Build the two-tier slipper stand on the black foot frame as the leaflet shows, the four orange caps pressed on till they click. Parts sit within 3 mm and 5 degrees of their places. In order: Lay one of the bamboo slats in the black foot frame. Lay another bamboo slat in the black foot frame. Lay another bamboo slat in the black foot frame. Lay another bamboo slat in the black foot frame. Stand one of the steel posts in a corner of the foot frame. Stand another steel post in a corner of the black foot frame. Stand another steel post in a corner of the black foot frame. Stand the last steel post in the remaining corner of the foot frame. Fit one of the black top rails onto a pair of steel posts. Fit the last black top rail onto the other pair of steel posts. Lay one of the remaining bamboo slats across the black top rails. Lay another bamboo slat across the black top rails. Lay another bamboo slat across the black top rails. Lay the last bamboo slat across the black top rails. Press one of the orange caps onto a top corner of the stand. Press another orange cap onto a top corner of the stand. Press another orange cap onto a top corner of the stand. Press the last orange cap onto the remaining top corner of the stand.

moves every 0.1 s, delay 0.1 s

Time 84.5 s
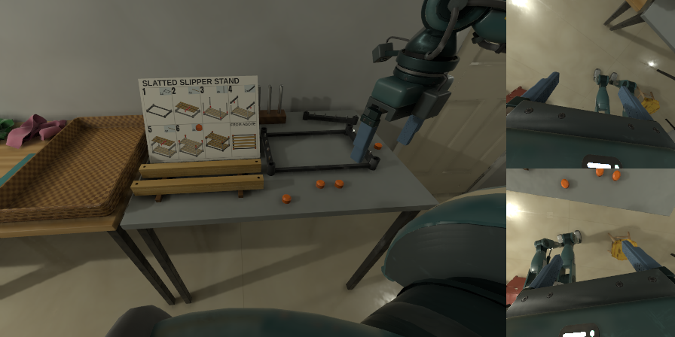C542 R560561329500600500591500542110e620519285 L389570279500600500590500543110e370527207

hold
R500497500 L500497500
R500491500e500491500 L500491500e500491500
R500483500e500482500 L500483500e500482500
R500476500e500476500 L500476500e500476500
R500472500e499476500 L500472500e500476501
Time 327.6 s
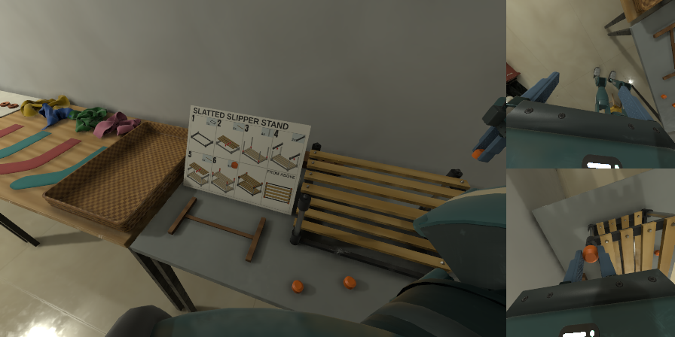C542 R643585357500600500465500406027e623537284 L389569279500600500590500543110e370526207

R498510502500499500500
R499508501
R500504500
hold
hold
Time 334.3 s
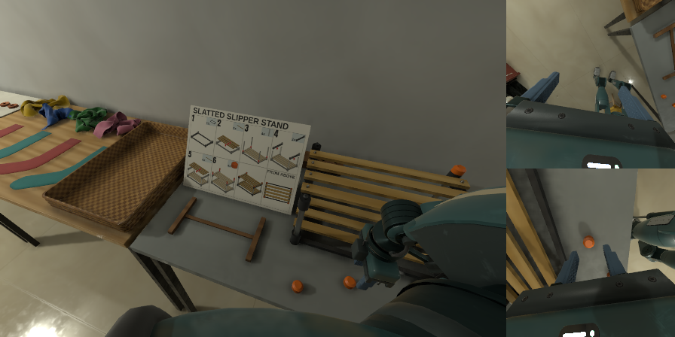C542 R565635303500600500476500403046e624539281 L389569279500600500590500543110e370526207

hold
R500512502
R499525504
R499531504
R500530503
R500526501
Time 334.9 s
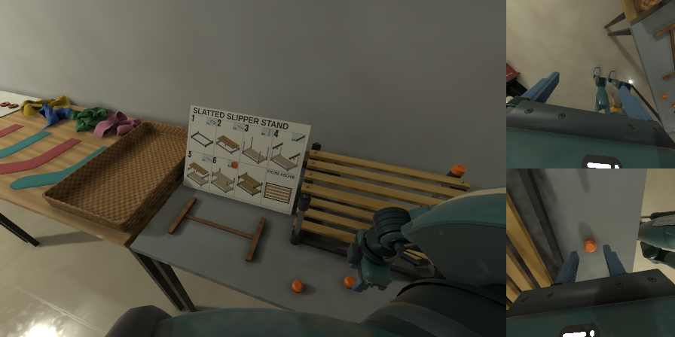C542 R565645305500600500476500403046e621543290 L389569279500600500590500543110e370526207

R500521500
R500512499
hold
R500500500
R500500500500500500470
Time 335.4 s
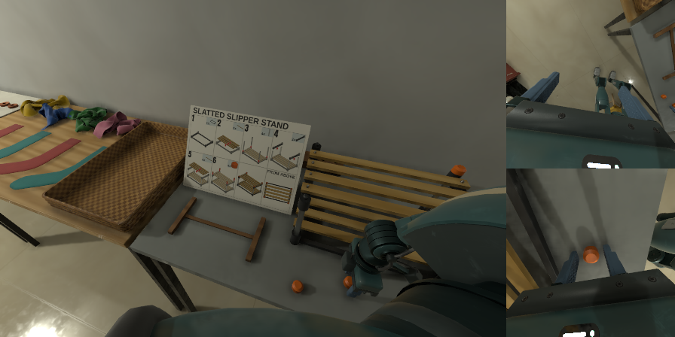C542 R565652305500600500476500403046e619546294 L389569279500600500590500543110e370526207

hold
hold
hold
hold
hold
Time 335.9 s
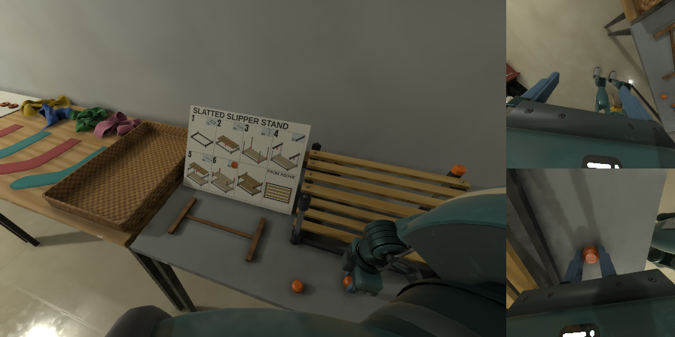C542 R565653305500600500476500403027e619546294 L389569279500600500590500543110e370526207

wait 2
R500491501
R499483501
R492483501
R483489501
R469492504500499500500
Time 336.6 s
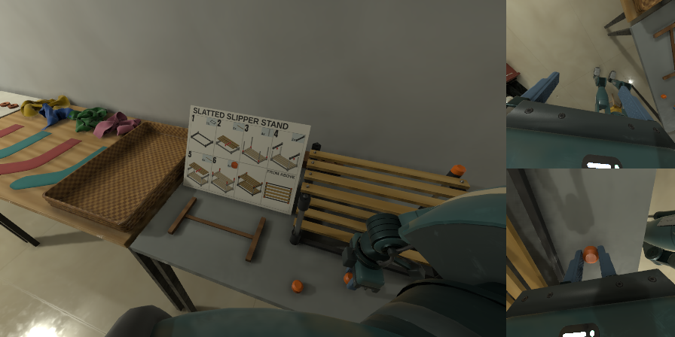C542 R560646306500600500476500403027e619544293 L389569279500600500590500543110e370526207

R458492505
R450490506500499500500e470516542
R447488506500499500500e463514545
R447486507500498500500
R448485507499498500500
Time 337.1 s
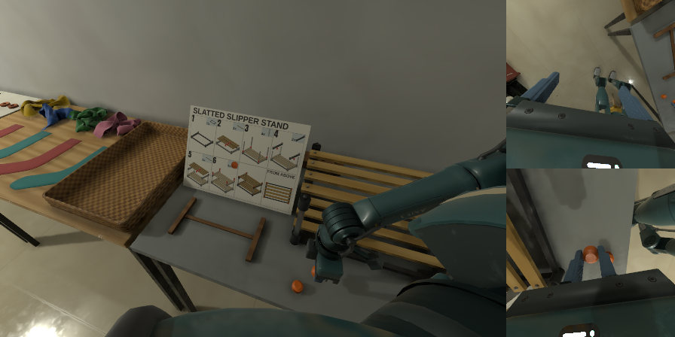C542 R537641309500600500478500403027e604552313 L389569279500600500590500543110e370526207

R449483510500498500500
R450480512500498500500
R453475514
R458470518500499500500
R468464523
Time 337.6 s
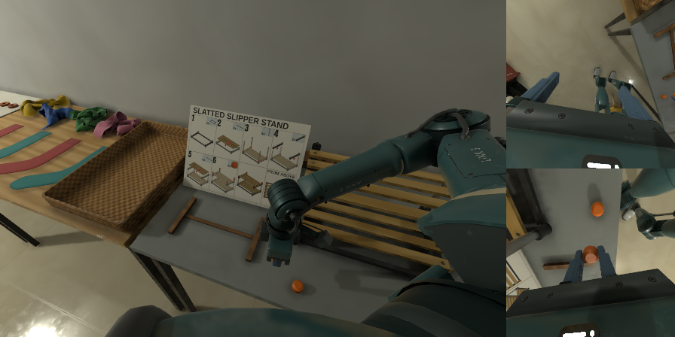C542 R510627316500600500480500402027e583553328 L389569279500600500590500543110e370526207

R480460528500499500500e488479508
R495459533e504477501
R508460536e515479495
R519464537501501500500e522482491
R525468538
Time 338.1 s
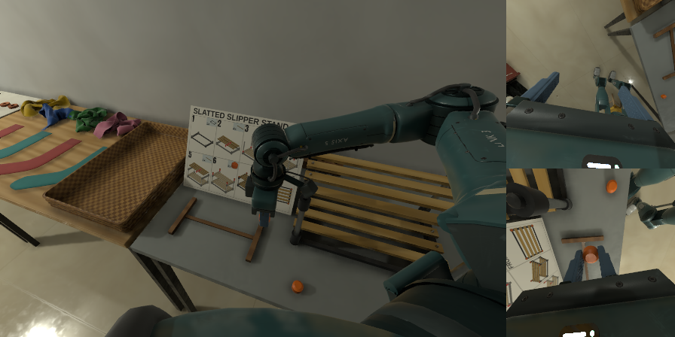C542 R512606334500600500480500402027e585542328 L389569279500600500590500543110e370526207

R529472539500502500500
R531473540500502500500
R533477540500503500500
R533479540501503500500
R533481541501503499500
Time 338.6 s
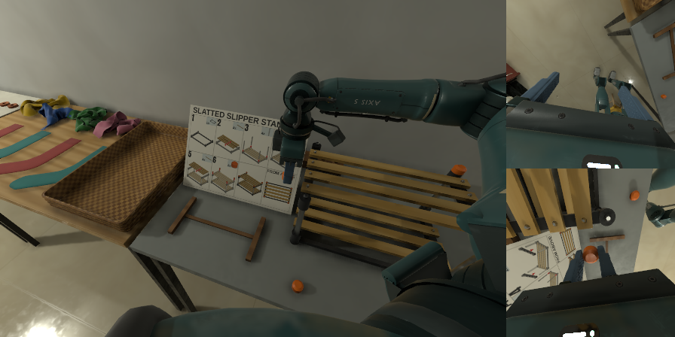C542 R527594352499600500476499403027e596538321 L389569279500600500590500543110e370526207

R533482543500503499500
R532484544500503500500e502493498
R532486544501504500500
R531488546501504499500
R529491546501504499500
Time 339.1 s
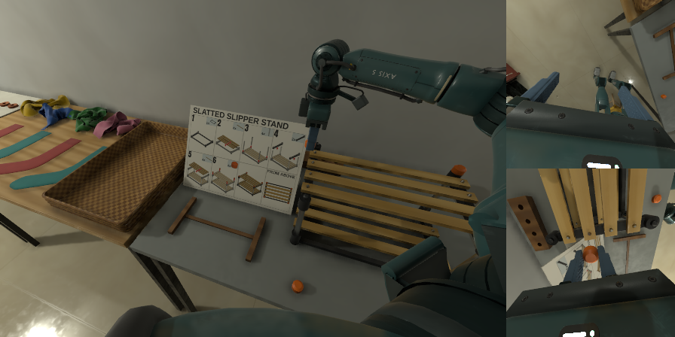C542 R544586374499600499470499404027e596536321 L389569279500600500590500543110e370526207

R524494542501503500500
R518498534501503500500
R511504521
R505509511
R501510504
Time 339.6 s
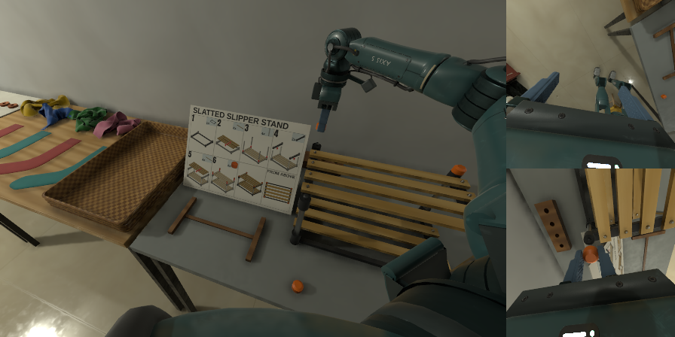C542 R552587389499600500467500406027e591536324 L389569279500600500590500543110e370526207

R499508501
R499505500
hold
hold
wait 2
R501510499
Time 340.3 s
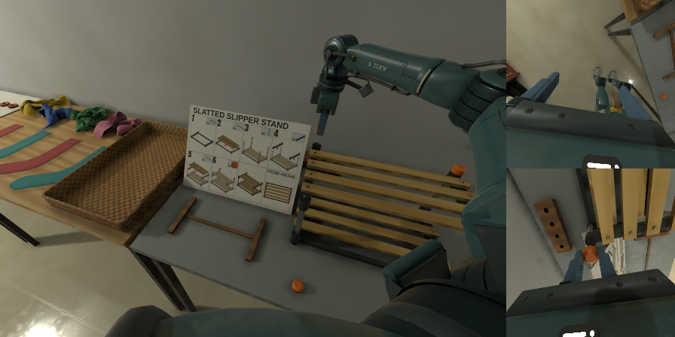C542 R552589389499600500467500406027e591537324 L389569279500600500590500543110e370526207

R501520499
R501524499
R501521500
R501518499
R500516500
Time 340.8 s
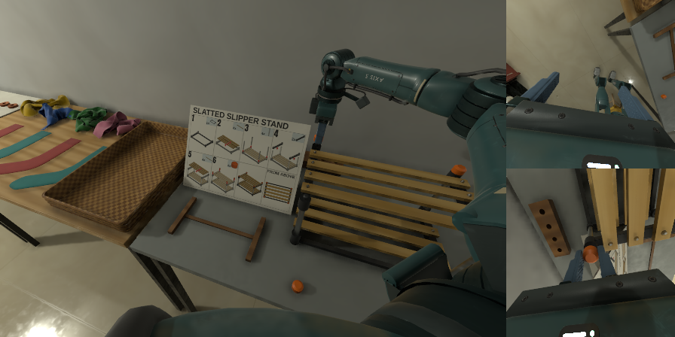C542 R553598389500600500467500406027e591540324 L389569279500600500590500543110e370526207

R499514500
R499513500
R501513499500500500500
R502512499
R502507500
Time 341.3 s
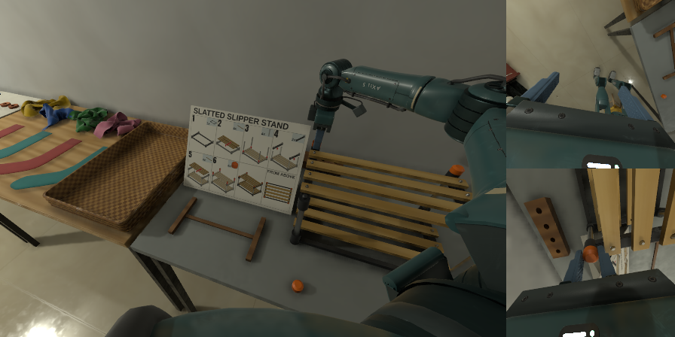C542 R552601390498600502467501406027e592541325 L389569279500600500590500543110e370526208

R502503499
R501499500
R501495499
hold
hold
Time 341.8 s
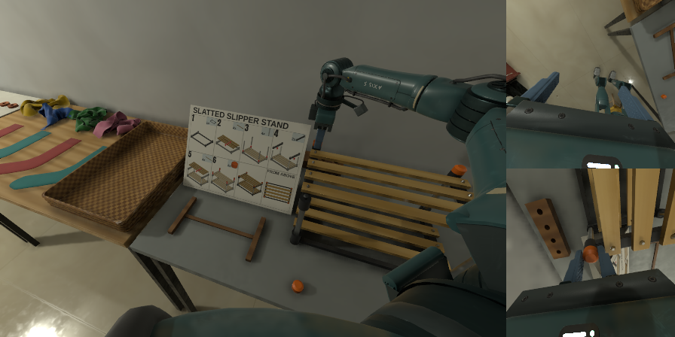C542 R553600389499600501467501406027e592541323 L389569279500600500590500543110e370526207

hold
R500498500
hold
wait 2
R499502500
R499504500499500500515
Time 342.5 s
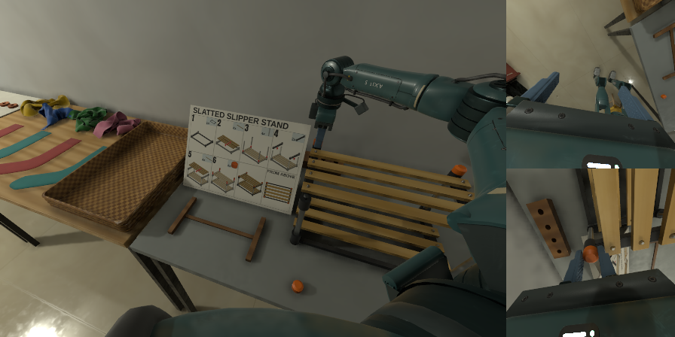C542 R553600389499600502466501406027e592541324 L389569279500600500590500543110e370526207

hold
hold
hold
R500499499
R500492500
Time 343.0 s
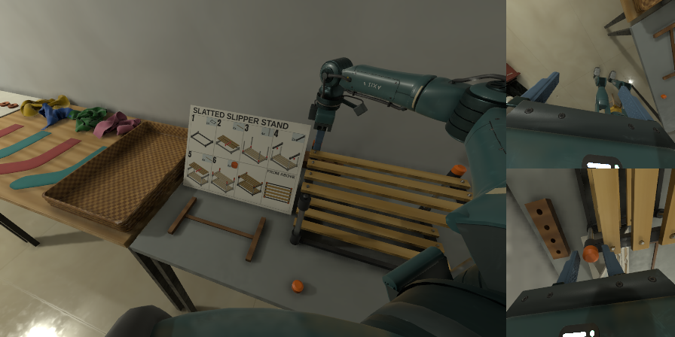C542 R552601389499600501467500406042e591541324 L389569279500600500590500543110e370526207

R500483499500500500504
R500482492
R500486482499501499500e511491492
R500489467498504496500
R498489454497506495500
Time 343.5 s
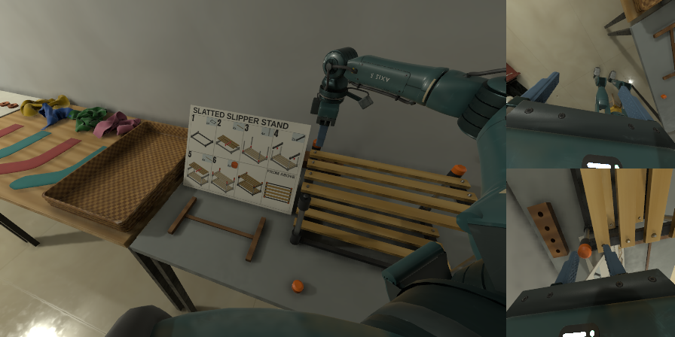C542 R552593382501600500464500407046e596537321 L389569279500600500590500543110e370526207

R497491445496507493500
R497493442496507493500
R496495441495506492500
R494496440495506491500
R492499440495505490500
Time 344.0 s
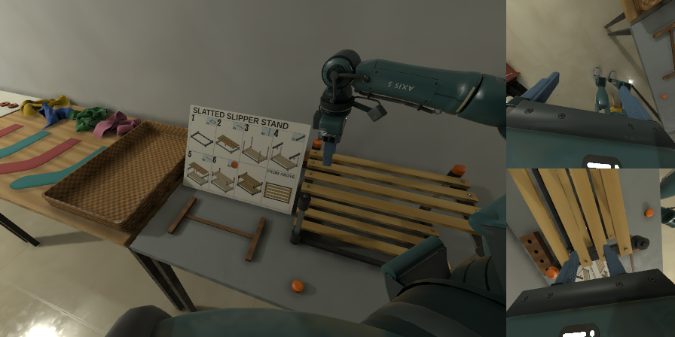C542 R550590353514599492454500411046e604537314 L389569279500600500590500543110e370526207

R490502441495504490500
R488508443494502491500
R485514446494500492500e487500511
R482522449495499493500e483501515
R480528453496499495500
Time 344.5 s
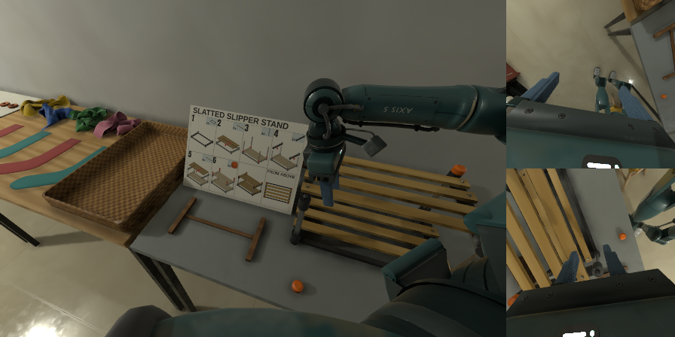C542 R543595324529594485452501412046e600538317 L389569279500600500590500543110e370526207

R480534458497499497500
R480538462498500499500
R482543466
R485546470500501501500
R488547477
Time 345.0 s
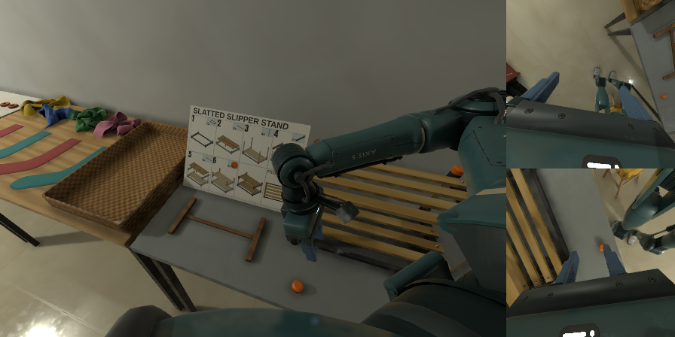C542 R533616305532593483452500412046e588547326 L389569279500600500590500543110e370526207

R492544484501501502500e484522505
R496537492e489515503
R499526497500501501500
R500516499
R500509500
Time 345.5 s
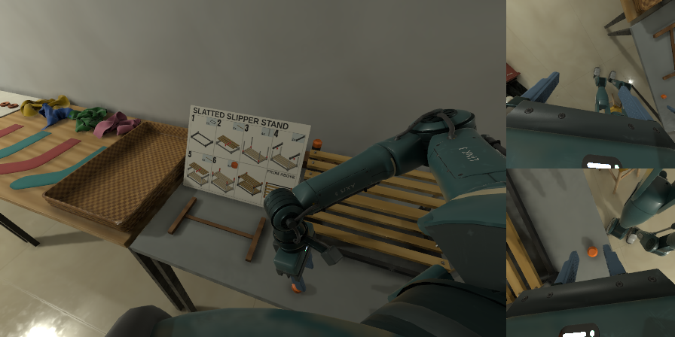C542 R531633301531594483451500413046e583555327 L389569279500600500590500543110e370526207

R500504500
hold
R500500500
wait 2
R499508502
R498517503
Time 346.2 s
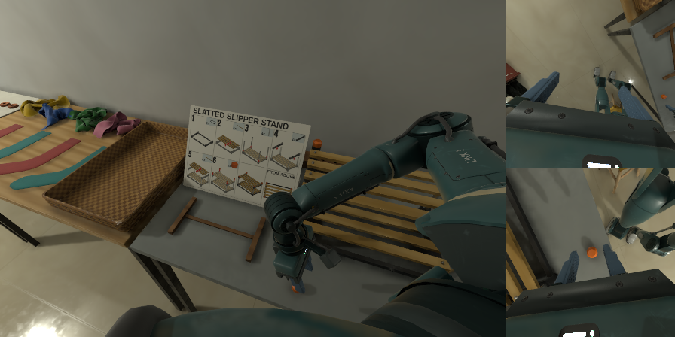C542 R531635301530594483451500413046e582556327 L389569279500600500590500543110e370526207

R497524504500499500500
R496526504
R497524503
R498520501
R500517501
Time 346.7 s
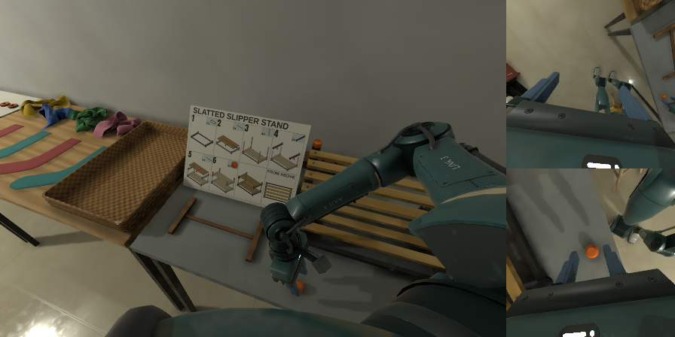C542 R529646303531594483452500412046e578562328 L389569279500600500590500543110e370526207

R500514500
R500509500
hold
hold
R500499500501500501470
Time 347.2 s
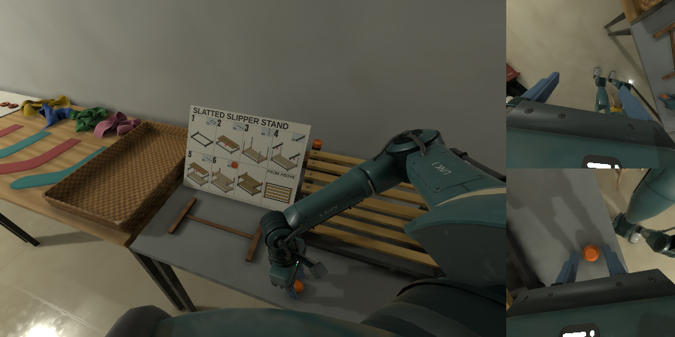C542 R529651303531594483452500412046e577564327 L389569279500600500590500543110e370526207

hold
R500500500500500500500
hold
hold
hold
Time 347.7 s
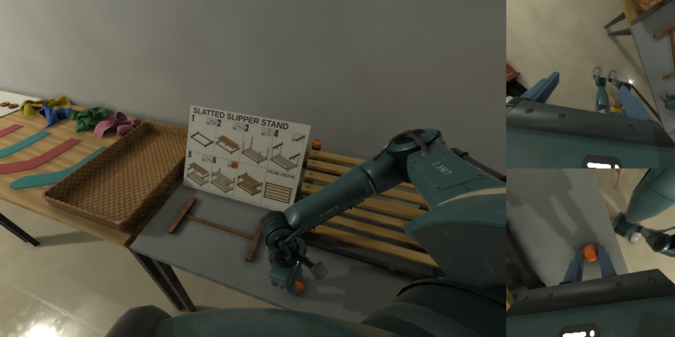C542 R529651303530594484452500412027e577564327 L389569279500600500590500543110e370526207

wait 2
R500490500
R500478501
R500464502
R500456504e508477502
R500450507500501500500e510473501
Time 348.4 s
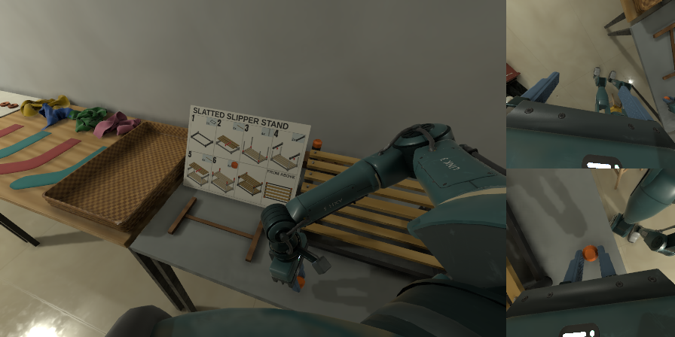C542 R529641303530594484452500412027e581557328 L389569279500600500590500543110e370526207

R500448510500502499500e511473500
R500448512500503499500e511476498
R499448514500504499500e510476498
R499449517500505499500e509475498
R500450521501505499500
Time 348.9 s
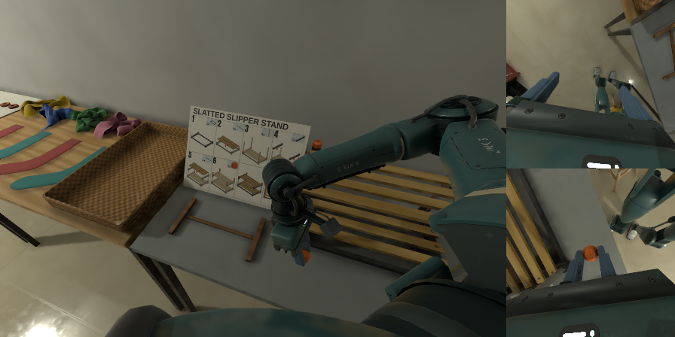C542 R529611310529594483446501416027e586544327 L389569279500600500590500543110e370526207

R503454527501504499500
R504458533500503499500
R505462538
R505465539
R505473535499500500500
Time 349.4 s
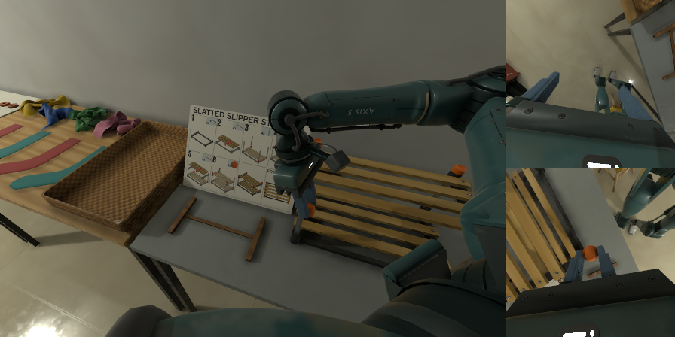C542 R531590325529594481442501418027e590535325 L389569279500600500590500543110e370526207

R504481528499499501500e498489500
R503494517e498491500
R501504508e499494500
R501510503e500500500
R500508501
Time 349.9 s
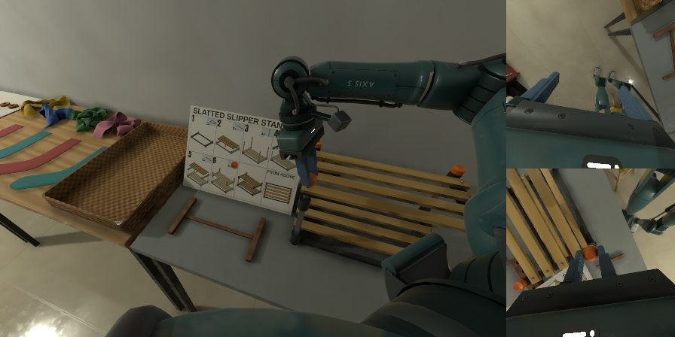C542 R533586335528594480443500418027e589533325 L389570279500600500590500543110e370526207

hold
hold
hold
hold
hold
R500510501
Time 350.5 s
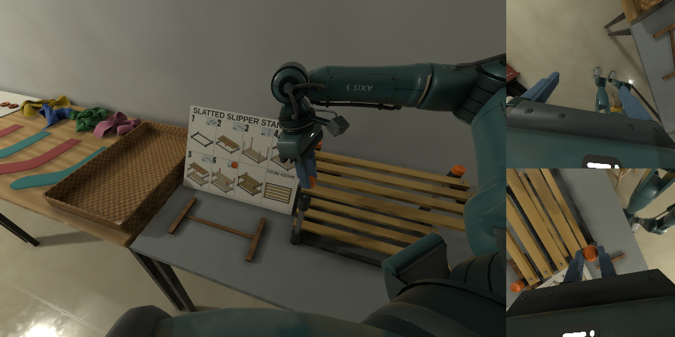C542 R533588335528594481443500418027e589533325 L389569279500600500590500543110e370526207

R500520501501500500500
R500525501
R500522500
R500518500
R500515500
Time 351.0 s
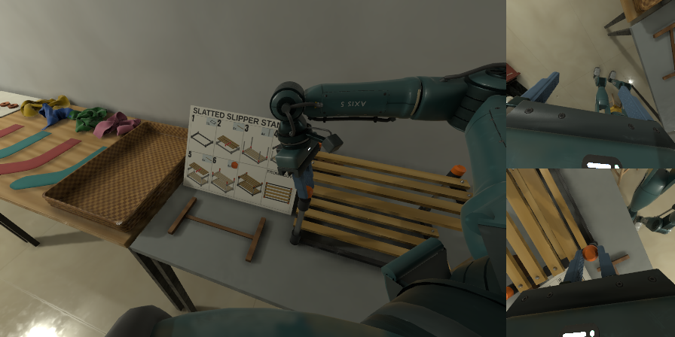C542 R533598335528594481443501418027e589537325 L389569279500600500590500543110e370526207

R501514500
R501513500
R501511499
hold
R501506500
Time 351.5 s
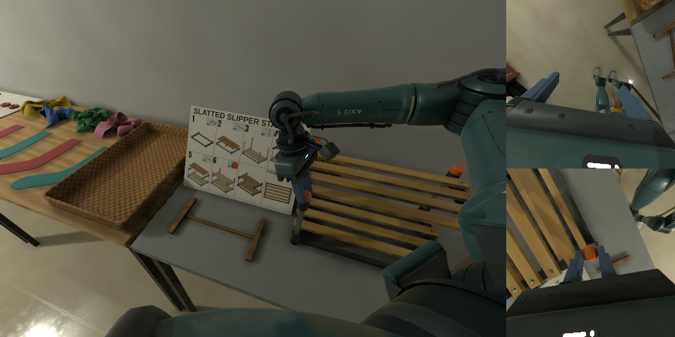C542 R533601336529594482443501418027e589538326 L389570279500600500590500543110e370526207

R501502500
R501498500
R501494500
R500494500
hold
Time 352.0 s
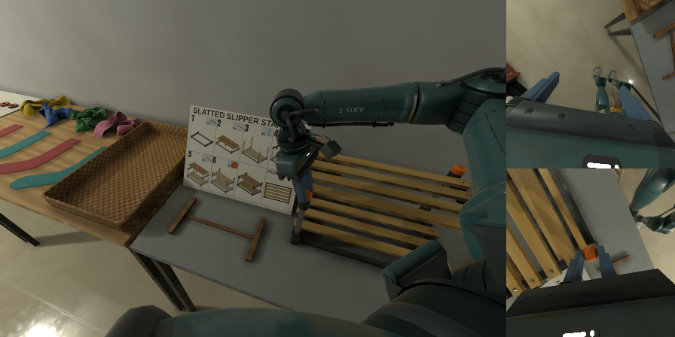C542 R533599335528594481443500418027e589538325 L389569279500600500590500543110e370526207

R500498500
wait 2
R500502501
R500504501501500499515
R500504500
hold
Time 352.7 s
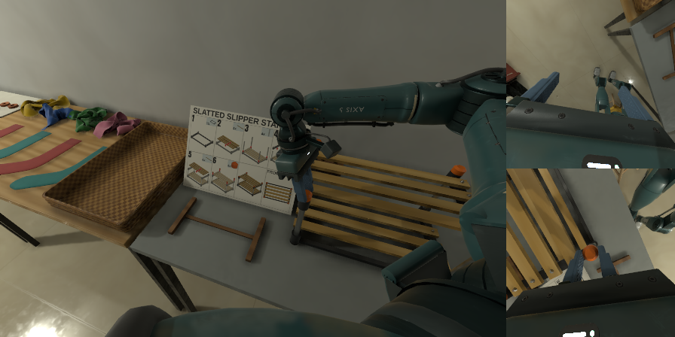C542 R533600336528594481443501418037e589538325 L389569279500600500590500543110e370526207

hold
R500499500
R500491500
R499484500500500500528
R500484499501503500500e500492499
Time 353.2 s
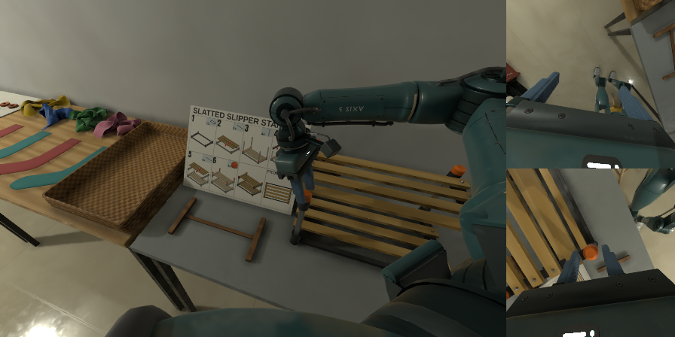C542 R533597336529594481443501418042e589537325 L389569279500600500590500543110e370526207

R500488498502506499500e503491498
R501488496503509499500
R501486494504513498500
R502484491505516498500
R502484489506517498500
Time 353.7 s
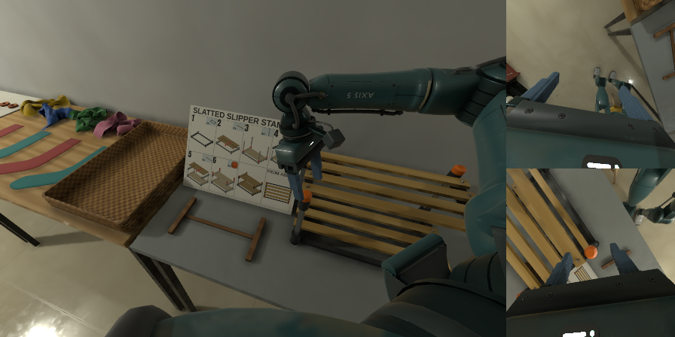C542 R533590333527595482429507430070e591533324 L389569279500600500590500543110e370526207

R503484488506517498500
R503484489505517498500
R503484489505518498500
R502485488505518499500
R502485488506517498500
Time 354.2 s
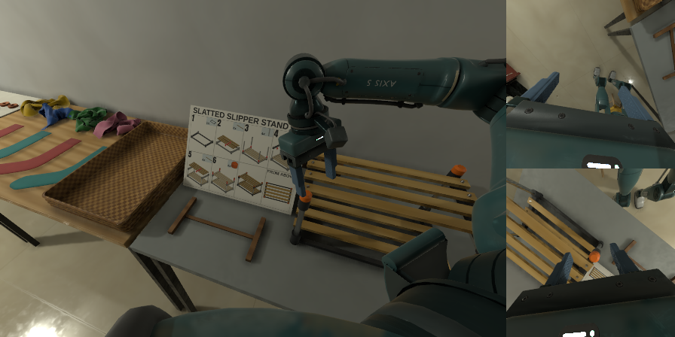C542 R534580326524596484410516460070e595531321 L389569279500600500590500543110e370526207

R503485488505517498500
R503485488505518498500
R503486488505518499500
R503486488505517499500
R503486488504517498500
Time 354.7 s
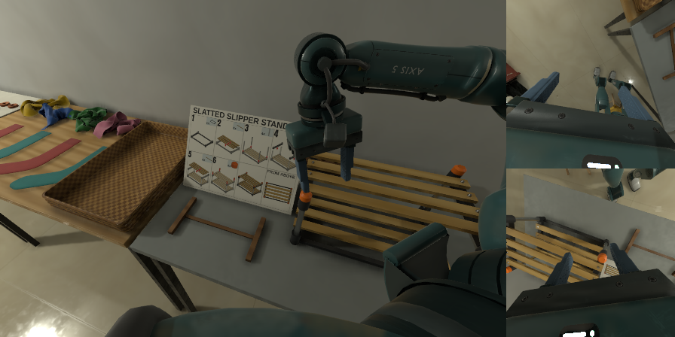C542 R536573320522597486403521491070e598529318 L389569279500600500590500543110e370526207

R503486488504518498500
R503487488504518498500
R503488489504515499500
R502490491503512499500e503493496
R501494494502509499500
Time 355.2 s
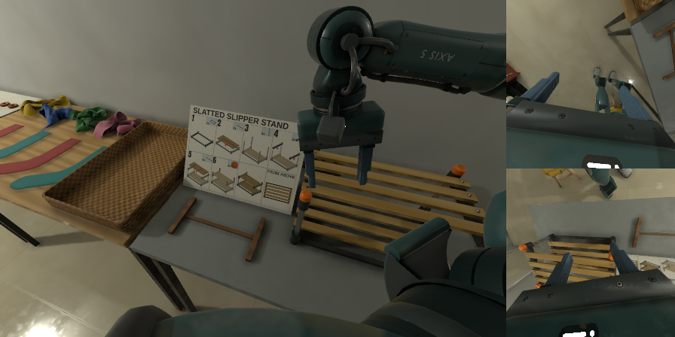C542 R537567315520597487404522517070e600526316 L389569279500600500590500543110e370526207

R500497498
R500500499500502500500
R500500500
R500500500500500500500
hold
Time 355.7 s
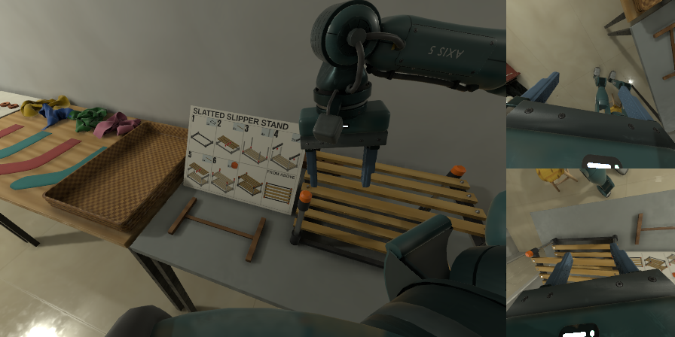C542 R537567314520597487405522522070e600526315 L389570279500600500590500543110e370526207

R500500500
hold
hold
hold
hold
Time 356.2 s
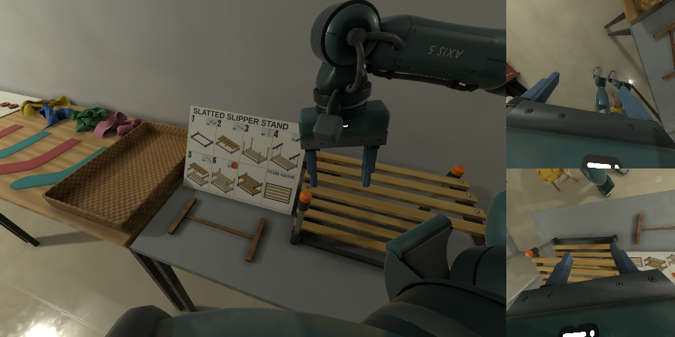C542 R537567314520597487405523522070e600526315 L389570279500600500590500543110e370526207

hold
hold
hold
hold
hold
